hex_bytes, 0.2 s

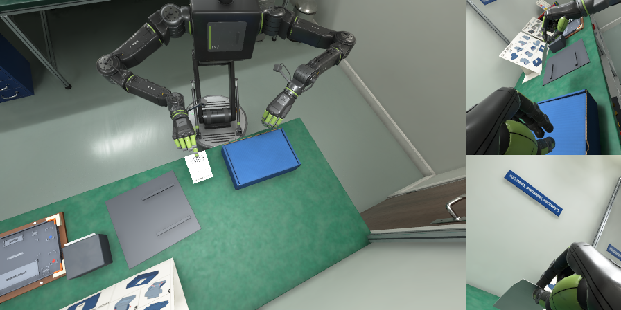R -57 713 298, 34 54 -77, 9 -83 -54, 0, tips 15 42 124, 16 54 125, 6 44 66, -10 42 59, -21 41 53. L 219 740 470, -17 97 -20, 63 26 73, 4, tips 15 -37 125, 21 -56 126, 4 -57 126, -13 -57 122, -28 -59 109. Base. Camera 1740, 10 92 39, 99 -10 0

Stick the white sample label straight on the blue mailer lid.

9E6795826800800800FFD8008008008008008008008008008008008008008008007197B587E7FC80981BF5F800800800800800800800800800800800800800800800800800800
